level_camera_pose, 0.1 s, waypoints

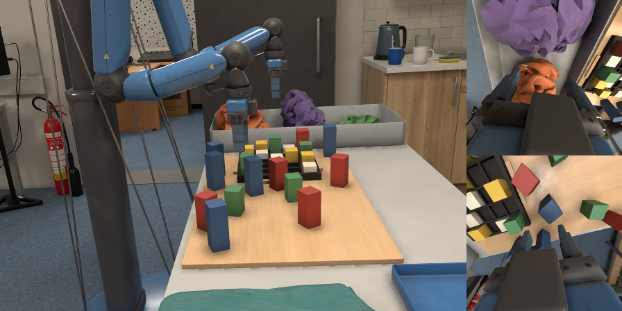R 1 332 1094, 0 100 1, -16 1 -99, 55. L 136 294 1586, 0 100 0, -4 0 -100, 94. Base. Camera 480, -2 32 95, 100 6 0
R500583523500600501484501401055 L534574647500600500496500400094 B500500500

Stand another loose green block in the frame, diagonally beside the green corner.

R498584510500600500478500403055 L534574646
